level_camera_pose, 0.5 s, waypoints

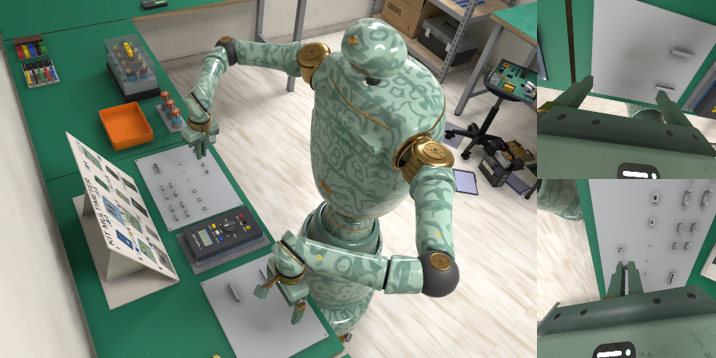R -134 1054 1067, 0 100 0, -75 0 -67, 7. L 117 1026 549, 0 100 0, -48 0 88, 110. Base. Camera 1953, 6 73 68, 100 -8 0
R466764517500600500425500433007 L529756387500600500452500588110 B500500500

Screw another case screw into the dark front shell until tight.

R466762494500600500504500400000 L529757387500600500452500588110
